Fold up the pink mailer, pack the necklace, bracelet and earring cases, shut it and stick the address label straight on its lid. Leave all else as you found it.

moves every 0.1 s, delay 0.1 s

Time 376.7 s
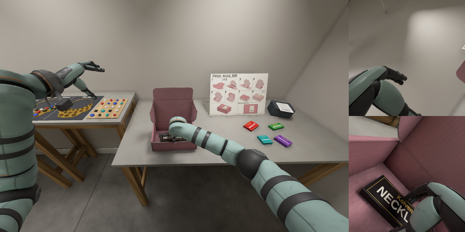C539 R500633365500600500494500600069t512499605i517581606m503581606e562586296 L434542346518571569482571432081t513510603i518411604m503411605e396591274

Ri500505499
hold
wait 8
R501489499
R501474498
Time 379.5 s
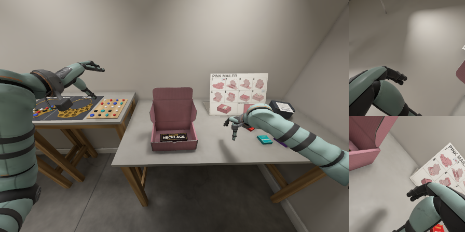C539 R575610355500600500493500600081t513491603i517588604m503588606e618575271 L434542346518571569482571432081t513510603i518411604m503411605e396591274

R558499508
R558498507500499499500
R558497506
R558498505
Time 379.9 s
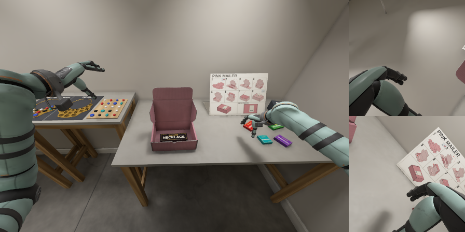C539 R604610360500600500492500600081t513491603i517588604m503588606e623571265 L434541346518571569482571432081t513510603i518411604m503411605e396591274

R556498504
R555499504
R545504502
R529511501
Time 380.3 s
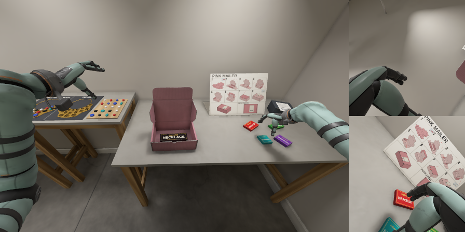C539 R626610362499600500492500600081t513491603i517588604m503588606e622571267 L434541346518571569482571432081t513510603i518411604m503411605e396591274

R514512500
hold
hold
hold
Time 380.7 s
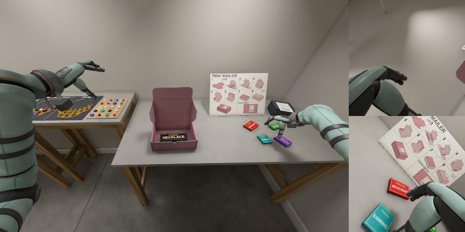C539 R635615363500600500492500600081t513491603i517588604m503588606e620572269 L434541346518571569482571432081t513510603i518411604m503411605e396591274

hold
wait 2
R498498499 L499499499
R497498499
hold
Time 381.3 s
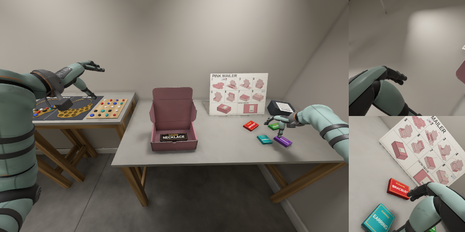C539 R635615363500600500492500600081t513491603i517588604m503588606e620572269 L434542346518571569482571432081t513510603i518411604m503411605e396591274

hold
hold
R498513498500499500500t500509501i500492501m500496500
R497527498
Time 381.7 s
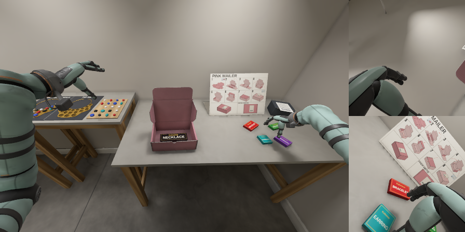C539 R634617363500600500491500600081t513492604i517586605m503587606e620574269 L434542346518571569482571432081t513510603i518411604m503411605e396591274

R497531498500499500500i500493501m500496500 L499499499
R498528497t500505500i500495500m500496500
R499523498t499505500i500495500m500496500
R499518498t500505500m500496500 L499498498
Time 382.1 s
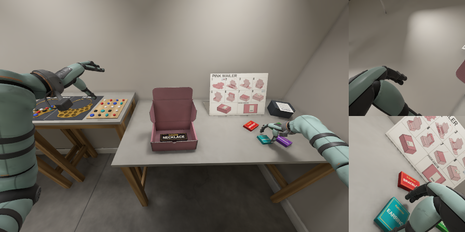C539 R633630363500600500490500600066t513501604i517577605m503582606e617580270 L434542346518571569482571432081t513510603i518411604m503411605e396591274

R499509498t500505500i500496500m500496500
R499502498t500505500i500495500m500496500
Rt500505500m500496500
Rt500504500i500496500m500495500
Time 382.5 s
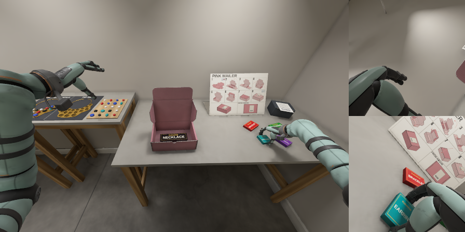C539 R633633362500600500490500600056t513506604i517573605m503577606e617581270 L434542346518571569482571432081t513510603i518411604m503411605e396591274

Rt500499500i500501500m500495500
Rm500495500
Rm500495500
Rm500498500
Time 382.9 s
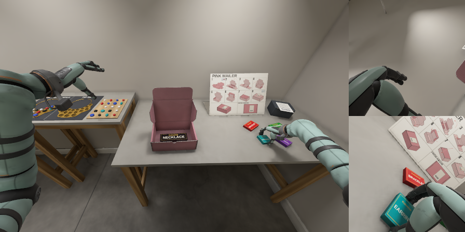C539 R633633362500600500490500600055t513505604i517574605m503573606e617581270 L434542346518571569482571432081t513510603i518411604m503411605e396591274

R499498499t500509500i500495500
Rt501518499i500490500m500497499
Rt501523497i500486499m500494498
Rt501520497m500492498
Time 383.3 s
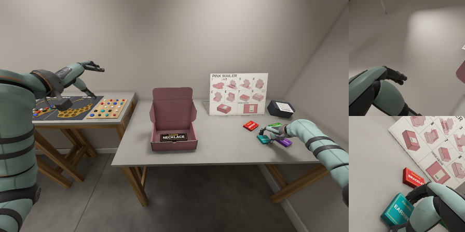C539 R633633362500600500490500600051t513508605i517572605m503572605e617581270 L434542346518571569482571432081t513510603i518411604m503411605e396591274

R498495499t501521497i500485499m500490499
R492483499
R484471498
R465473497m500492499
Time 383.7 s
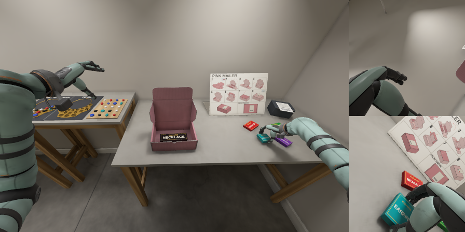C539 R631629362500600500490500600050t513509605i518571606m503571605e618580269 L434542346518571569482571432081t513510603i518411604m503411605e396591274

R446480497
R438486497501500501500
R436489497
R436491495
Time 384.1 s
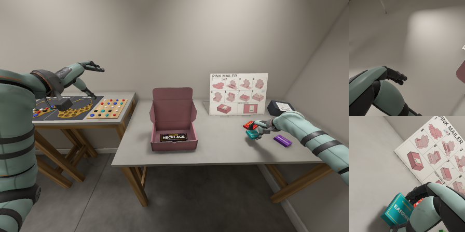C539 R608621362501600501491499600050t513509605i518571606m503571605e621578265 L434542346518571569482571432081t513510603i518411604m503411605e396591274

R436491494
R437491492
R437490490500500501500
R438489488
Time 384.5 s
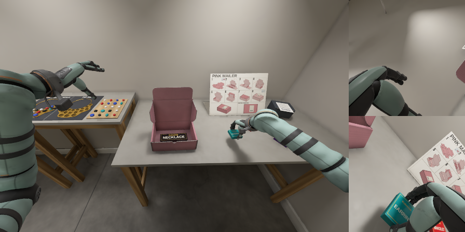C539 R581618359500600501491499600050t513509605i518571606m503571605e618579269 L434542346518571569482571432081t513510603i518411604m503411605e396591274

R439488485
R440487484
R440487485
R439489490500501501500
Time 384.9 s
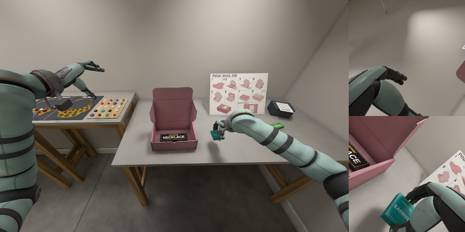C539 R554613353500600501491499600050t513509605i518571606m503571605e611581277 L434542346518571569482571432081t513510603i518411604m503411605e396591274

R438491496
R438493503
R438495508499500500500
R439497512
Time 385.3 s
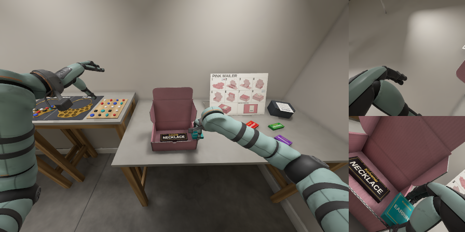C539 R526610353500600501492499600050t513509605i518571606m503571605e594582289 L434542346518571569482571432081t513510603i518411604m503411605e396591274

R440499515500501500500
R441503516
R443508517
R453520515
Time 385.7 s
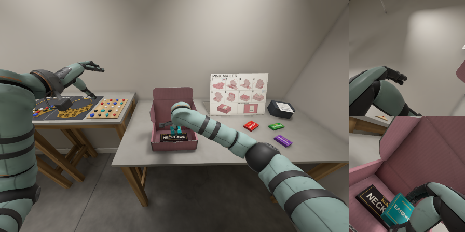C539 R499612359501600499493501600050t513509605i518571606m503571605e568581298 L434542345518571569482571432081t513510603i518411604m503411605e396591274

R466531511501501501500
R483532506
R497527502
R502517500
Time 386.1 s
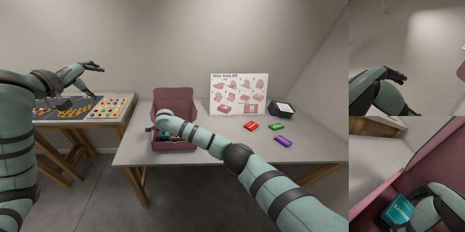C539 R486624364501600499494501600050t513509605i518571606m503571605e550581298 L434542345518571569482571432081t513510603i518411604m503411605e397591274

R503506499
R502501499
R501499499
hold
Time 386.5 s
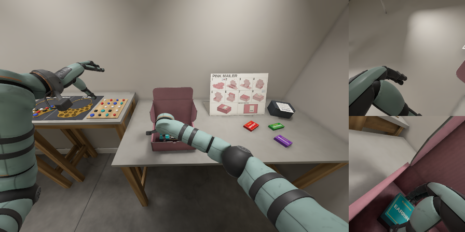C539 R487628364500600500494500600050t513509605i518571606m503571605e550583297 L434542345518571569482571432081t513510603i518411604m503411605e396591274

hold
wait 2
R502499498
R504499498
hold
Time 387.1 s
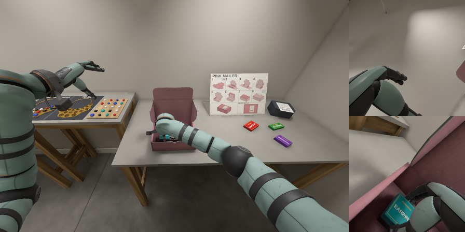C539 R487628364500600500494500600050t513509605i518571606m503571605e550584297 L434542345518571569482571432081t513510603i518411604m503411605e396591274

hold
R501498499
hold
Rt500514498i499491499m501495499
Rt500503500i500498500m500499500
Rt500499500i500501500m500501500
Rt500499500i500502500m500501500
Rt500499500i500502500m500502500
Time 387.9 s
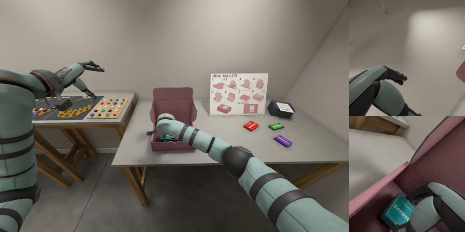C539 R487628364500600500494500600053t513507605i518572606m503572606e551584297 L434542345518571569482571432081t513510603i518411604m503411605e396591274

Rt500498500i500502500m500503500
Rt500493500i500506500m500507500
Rt500488500i500512500m500511500
Rt500486499m500513500
Ri500507499
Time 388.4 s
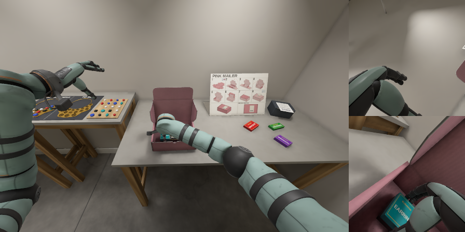C539 R487628364500600500494500600073t513497605i518583606m503582606e551584297 L434542345518571569482571432081t513510603i518411604m503411605e396591274

Ri500503499
hold
hold
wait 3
R501493499
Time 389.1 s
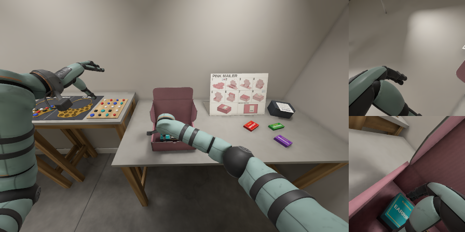C539 R487628364500600500494500600081t513490604i518586605m503589606e551584297 L434542345518571569482571432081t513510603i518411604m503411605e396591274

R501479499
R507466497e509487506
R523463494500498500500
R539467491500497501500
